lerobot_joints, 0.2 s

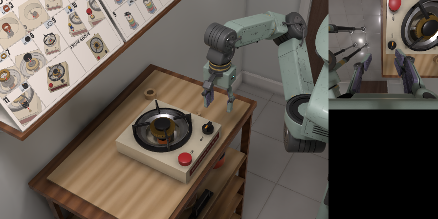R joints 66 112 -46 124 -45 109 -10, 493 26 224, -1 0 -100, 100 -9 -1, 60. Torso joints 594. Base. Camera 118 968 1172, 38 -62 -69, -88 -47 -7
{"j1.pos": 66.4, "j2.pos": 111.9, "j3.pos": -46.4, "j4.pos": 123.9, "j5.pos": -44.8, "j6.pos": 108.9, "j7.pos": -10.5, "grip.pos": 50, "t1.pos": 594.4, "forward.pos": 0.0, "left.pos": 0.0, "turn_left.pos": 0.0}

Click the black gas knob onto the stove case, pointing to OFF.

{"done": true}
